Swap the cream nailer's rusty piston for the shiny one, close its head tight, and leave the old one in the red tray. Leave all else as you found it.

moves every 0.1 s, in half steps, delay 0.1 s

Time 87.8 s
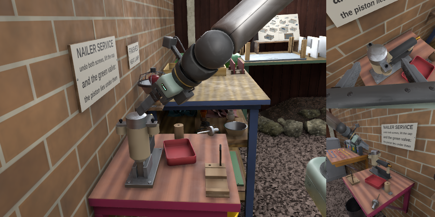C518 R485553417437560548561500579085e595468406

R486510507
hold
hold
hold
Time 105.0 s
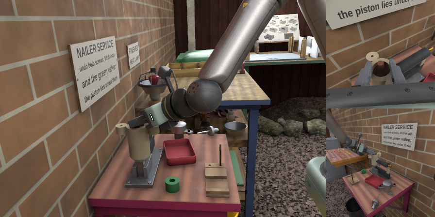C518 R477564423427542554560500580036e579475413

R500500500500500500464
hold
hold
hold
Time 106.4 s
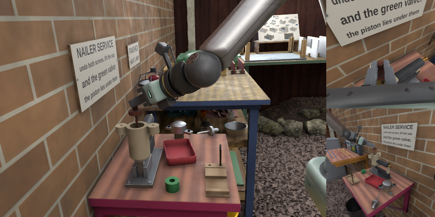C518 R477545424427542554560500580013e593469407

R523486535479506500500
R530514552462510497500
R533526553453514493500
R532530548452516491500
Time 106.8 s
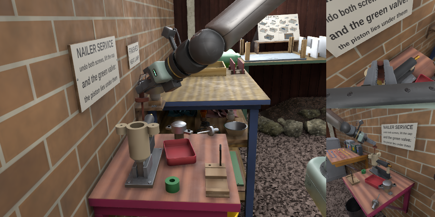C518 R483546433432556547566518573013e601467404

R532528544452516491500e515500515
R531532545452520491500e508502532
R533540546451522488500e499506546
R534544543450522486500
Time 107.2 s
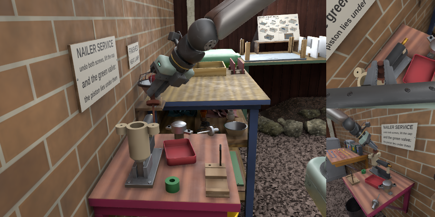C518 R491554445445578530579537549013e603467410

R538554546441528483500
R542572550431534477500
R542586550425538474500
R540592542425540470500
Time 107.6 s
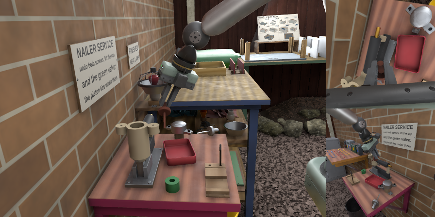C518 R499568454461592501592538511013e601474434

R535594531430538467500
R528592523437534466500
R521582514449526468500
R513570507465518476500
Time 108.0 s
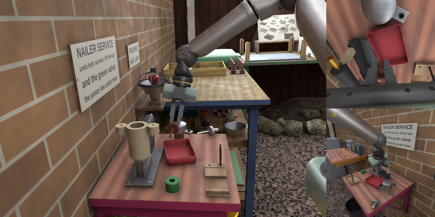C518 R506588460481591464596510474013e593491459

R508554502481512485500
R505536502492506493500
R500518500
R500508500
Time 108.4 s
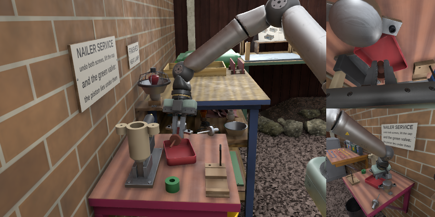C518 R507597460485588456595500468013e590498464

R500500500500500500500
hold
hold
R500500500
R500502500
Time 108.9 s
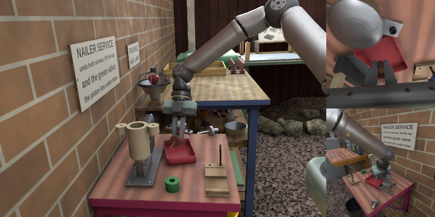C518 R506597460485588456595500468013e590498464

R500512500
R500524500
R500532500
R500532500
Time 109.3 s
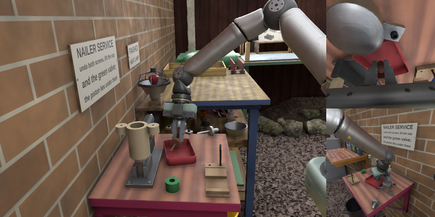C518 R506601460485588456595500468013e589500466

R500524500
R498514501
R500506500
R500504500
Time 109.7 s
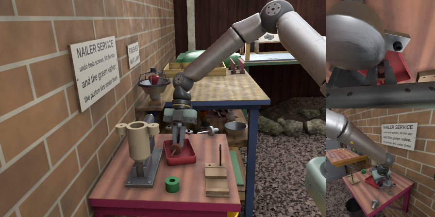C518 R506605460485588455595500468013e588502467

hold
hold
R500500500500500500500
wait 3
R500500500500500500513
hold
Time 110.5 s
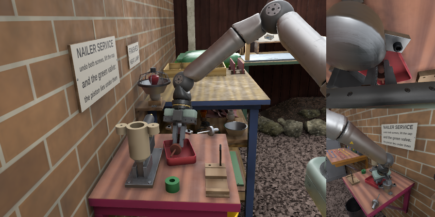C518 R506605460485588455595500468013e588502467

hold
hold
R500496500
R500486500
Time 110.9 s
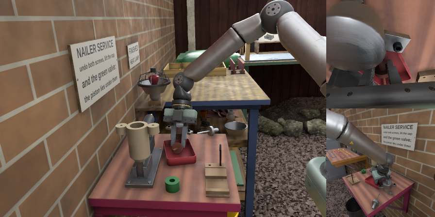C518 R506604460485588455595500468026e588502467

R504472503
R514458506499502498500
R533450514499510498515
R555452527496522500500
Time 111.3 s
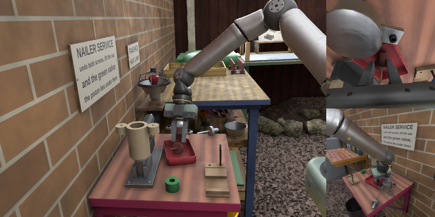C518 R509597461484588455594500466027e593497464

R575458539491534500500
R584470551489540501500
R586482556488542504500
R587494562491546505500
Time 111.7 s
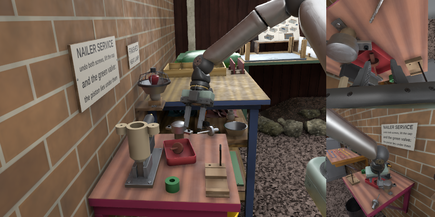C518 R525589471471585456582498443041e611489461

R583502567495550507500
R577512568496550509500
R569520565495546512500
R552524556495536512500
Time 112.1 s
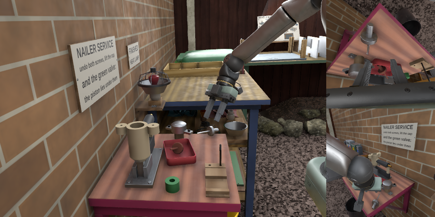C518 R543591485451581467555499417041e628488459

R537522544496526509500
R521520527498514505500
R509516513
hold
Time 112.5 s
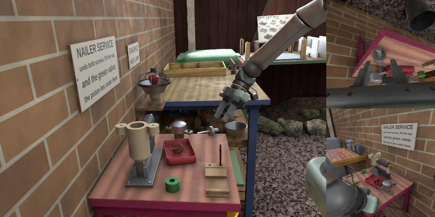C518 R551596494441577474541500409041e634491462

hold
hold
R494512497500502500488
R487526493
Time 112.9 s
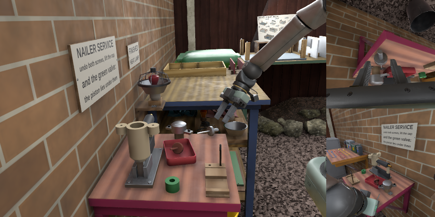C518 R550597494441577474540500408029e634492462

R482534491
R481534490
R483528493
R488520495
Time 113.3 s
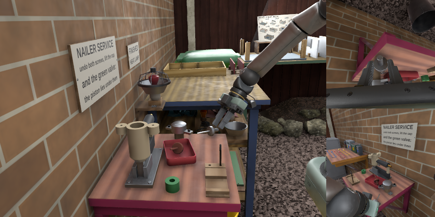C518 R546603492441577474540500408029e632496467

R494510497
hold
hold
R500500500500500500472
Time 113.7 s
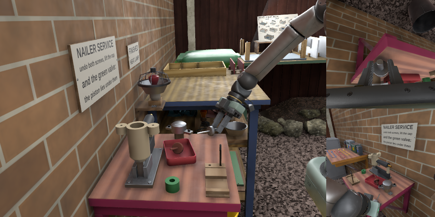C518 R545605491441577474540500408029e632497468

hold
hold
hold
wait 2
R500486500
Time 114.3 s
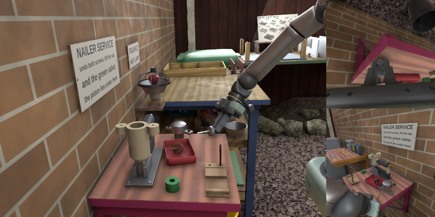C518 R545605491441577474540500408012e632497468

R496470497503500501500
R488452486510494502500
R479438473520486503500
R465430460538472503500
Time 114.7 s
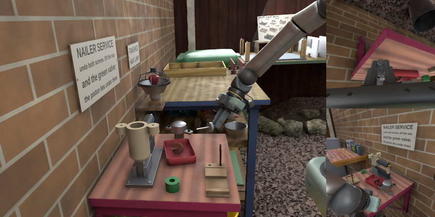C518 R543595488441578478544508411012e631489460

R456430451554460503500
R447432442561454499500
R443434440563452496500
R439436435564452493500
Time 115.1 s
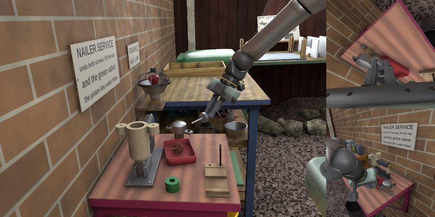C518 R533582478446584493567538436012e623475440

R439438435562452490500
R438440433560452489500
R435442433558454490500
R433442434557456492500
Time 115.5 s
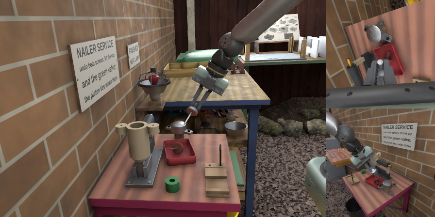C518 R519568463451586515585550488012e612467414

R430442433555456493500
R431444435552458495500
R432448436550462496500
R443458444544468497500
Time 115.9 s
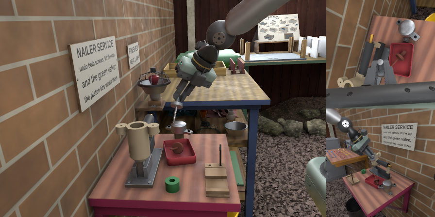C518 R504555448448578533584541536012e609466399

R454468456535476497500
R460472462530480497500
R455470463532480497500
R447466451538478496500
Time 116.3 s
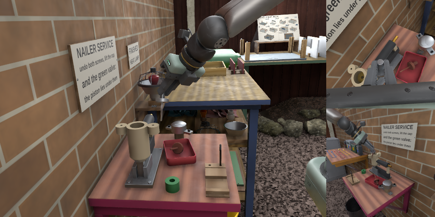C518 R494548438442569543576525560012e607466408

R440466446542478494500
R441474443536484495500
R446488449523490497500
R463512465512494498500
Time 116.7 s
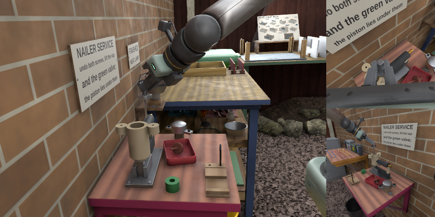C518 R480542425438558553566502575012e594471420

R482532483
R494534494e473514521
R499528498
R500516500
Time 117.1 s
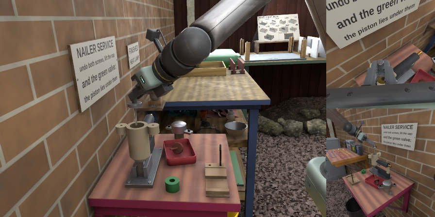C518 R477548423438557554566500575012e587474424

hold
R503500501
hold
hold
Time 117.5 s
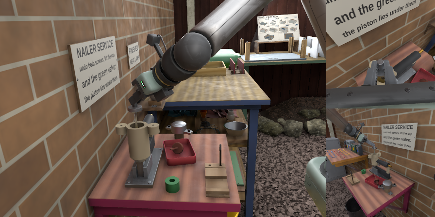C518 R477549423438557554566500575012e587474424

hold
R500502500
R500506500
R500510500
R498512501
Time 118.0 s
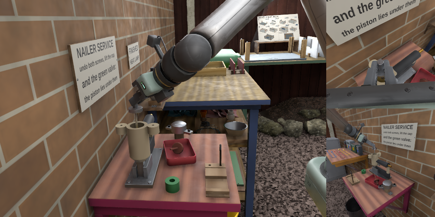C518 R477550423438557554566500575012e587474424

R498512501499498498500
R499512498
R502510499
R500510500
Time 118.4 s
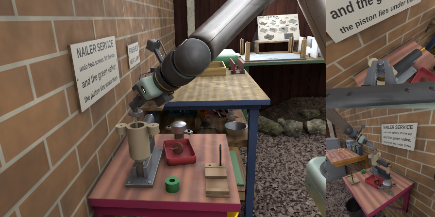C518 R477553423438558553565500576012e585475425

R500510500
R500512500
R500512500
R500512500
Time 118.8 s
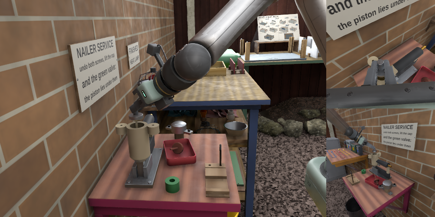C518 R477556423438558553565500576012e584476426

R500510500
R500510500
R500510500
R500510500
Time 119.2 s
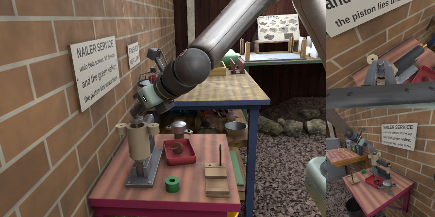C518 R477558423438558553565500576012e582477427

R500512500
R500512500
R500512500
R502510499
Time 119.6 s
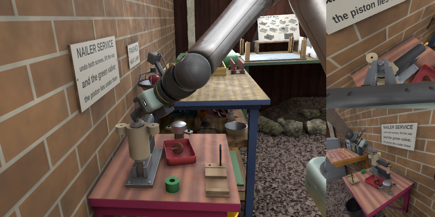C518 R477560423438558553565500576012e581478427

R500512500
R498514501
R498514501
R498512501499500498500
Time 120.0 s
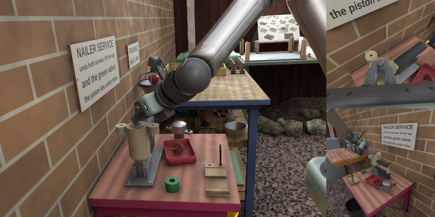C518 R477563423438558553565500576012e579478428

R498512501e490510510
R498514501
R498514501
R498512501
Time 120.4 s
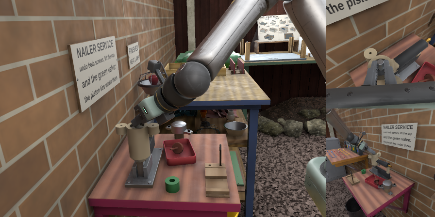C518 R477565423439558553565500576012e578480430

R498516501497500499500
R498520501495500496500
R496526502
R496532502494500494500
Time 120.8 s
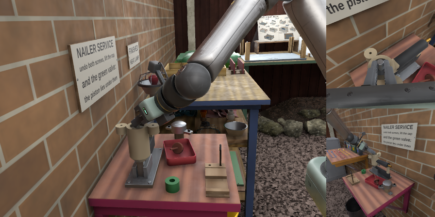C518 R477565423438558553565500576012e577480430

R496534502
R496502500500500500500
R498504501499500498500
hold
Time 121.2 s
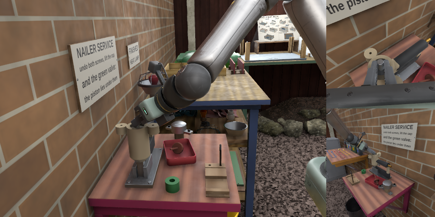C518 R477565423438558554565500576012e578480429

hold
hold
hold
R500500500500500500500
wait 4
R498500501500500500510
R498500501500500500506
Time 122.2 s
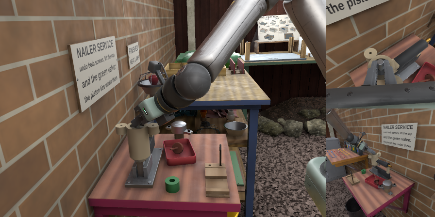C518 R477565423438558553565500576012e578480429

hold
hold
R502496499499500498500
R502484499
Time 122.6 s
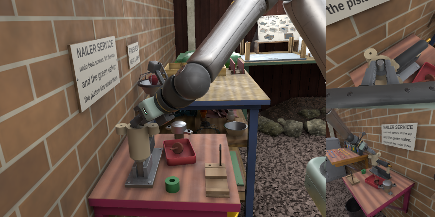C518 R477565423439558553565500576018e578479429

R504472498497500499500
R508468494
R520476483500502500500
R539494466501504497500
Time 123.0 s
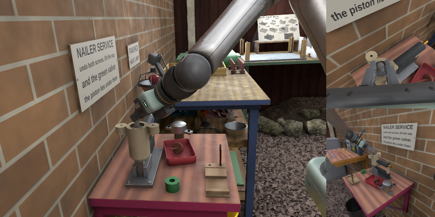C518 R479559422439559553566500576018e583476425

R554516453502506495540e507490476
R568538444502508495540e493498479
R571556442500510496539e475506484
R567570447501510497500
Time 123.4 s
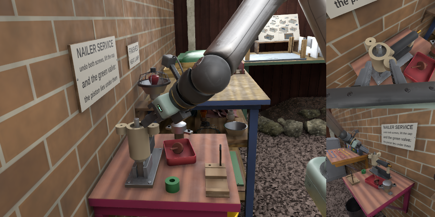C518 R493566409444560557570497571060e582475420

R557584454500508500500
R547592464499506503500
R533590476500506504500e412552501
R519582488500504504500e418558503
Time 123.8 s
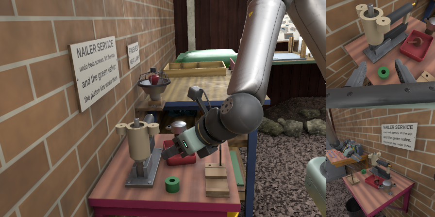C518 R503583402446560559573498568060e566483419

R508566498499502503500e438548503
R501540506
R495520507
R497508504
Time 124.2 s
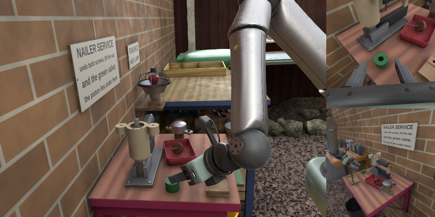C518 R504595402446559560574500567060e556491420

hold
hold
hold
R491510509501502502500
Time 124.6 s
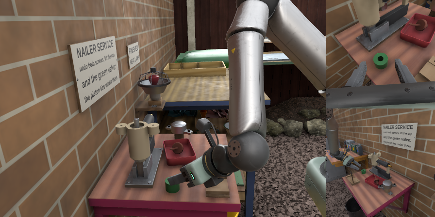C518 R504596402446559560574500567060e556491420

R483522518
R476532524501500502500
R476534527501500502500
R480528522
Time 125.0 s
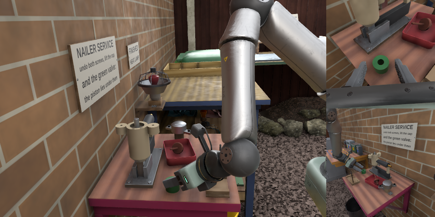C518 R500602406446557561575500566060e551496422

R488518515
R495508507
hold
R500500500
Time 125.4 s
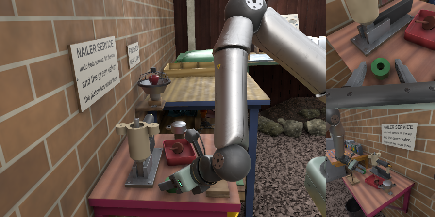C518 R498604409446557561575500566060e550498423

R500500500500500500460
R500500500500500500460
R500500500500500500460
R500500500500500500490
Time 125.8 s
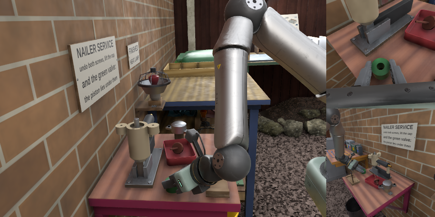C518 R498604409446557561575500566036e550498423

R500500500500500500490
R500500500500500500490
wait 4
R499486498
R498470496e519482501
R494450492500498500500e534466500
R485430488500494500500e551452493
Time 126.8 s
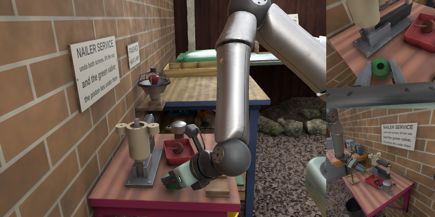C518 R497598408445557561574500567036e554494423

R476410485500490500500e567442489
R470400486500488500500e576440489
R466396495500488500500e580444489
R462396509500490500500e580450489
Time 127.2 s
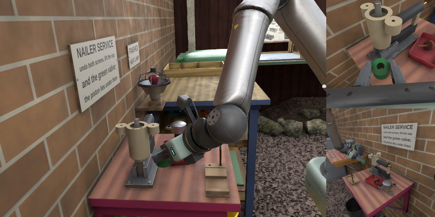C518 R490574406440558556568500573036e571481421

R459400522500490500500e577460491
R457406534501490502500e569468493
R457418552501490502500e555476498
R458436561500490500500
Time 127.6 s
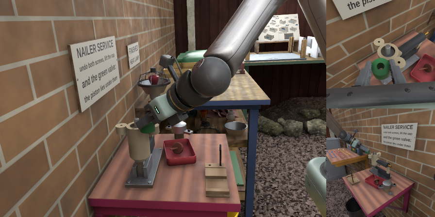C518 R482556413436557552563500577036e586473419

R466468559500494500500
R476498549501496502500
R486516530
R496520514
